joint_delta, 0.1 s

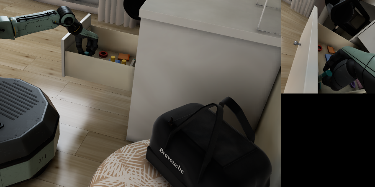R joints 31 -12 108 8 -59 -19, 455 -181 397, -1 -5 -100, 96 -27 1, 12, tips 20 40 148, 31 71 149, 7 72 149, -14 52 67. Torso joints 320. Camera -809 -1072 1271, 75 34 -58, 48 -87 11

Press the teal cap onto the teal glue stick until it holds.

R496497494498509504488t501516495i498491497m500493497r500500500
